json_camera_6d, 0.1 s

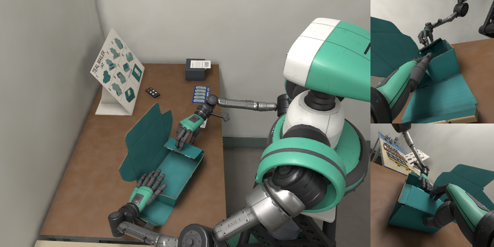R -1 94 1236, -34 89 30, -56 6 -82, 58, tips 15 10 124, 24 83 125, 6 83 125, -10 40 66, -22 39 59. L -115 295 1152, 33 32 89, -27 93 -23, 28, tips 55 -104 74, 26 -141 100, 4 -153 102, -18 -144 98, -40 -124 82. Base. Camera 1028, -2 -71 -71
{"right": {"position": [-0.001, 0.094, 1.236], "rotation": [0.750, 0.453, -0.482, -0.565, 0.061, -0.823], "gripper": 0.058, "thumb": [0.015, 0.010, 0.124], "index": [0.024, 0.083, 0.125], "middle": [0.006, 0.083, 0.125], "ring": [-0.010, 0.040, 0.066], "little": [-0.022, 0.039, 0.059]}, "left": {"position": [-0.115, 0.295, 1.152], "rotation": [0.904, 0.167, -0.394, -0.273, 0.934, -0.231], "gripper": 0.028, "thumb": [0.055, -0.104, 0.074], "index": [0.026, -0.141, 0.100], "middle": [0.004, -0.153, 0.102], "ring": [-0.018, -0.144, 0.098], "little": [-0.040, -0.124, 0.082]}, "base": [0.000, 0.000, 0.000]}

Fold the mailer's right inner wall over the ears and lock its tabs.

{"right": {"position": [-0.002, 0.095, 1.236], "rotation": [0.750, 0.452, -0.483, -0.566, 0.060, -0.822], "gripper": 0.056, "thumb": [0.015, 0.012, 0.124], "index": [0.024, 0.083, 0.125], "middle": [0.006, 0.083, 0.125], "ring": [-0.010, 0.040, 0.066], "little": [-0.021, 0.039, 0.059]}, "left": {"position": [-0.114, 0.300, 1.165], "rotation": [0.916, 0.179, -0.359, -0.277, 0.930, -0.243], "gripper": 0.028, "thumb": [0.055, -0.104, 0.074], "index": [0.027, -0.144, 0.096], "middle": [0.004, -0.153, 0.102], "ring": [-0.019, -0.142, 0.100], "little": [-0.040, -0.120, 0.087]}, "base": [0.000, 0.000, 0.000]}
